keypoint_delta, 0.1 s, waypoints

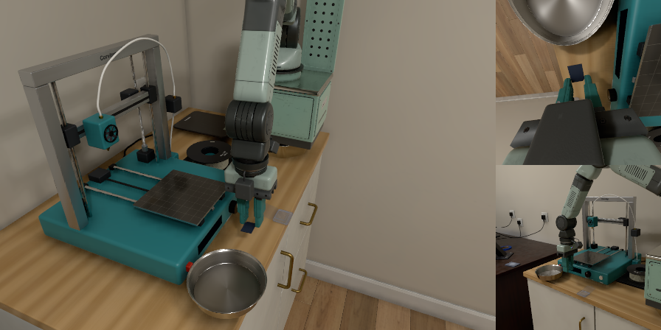R 17 476 568, 4 100 -1, -94 4 35, 23. Camera 558, 1 52 85, 100 -2 0

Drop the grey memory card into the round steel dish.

R468503435507497497516501494
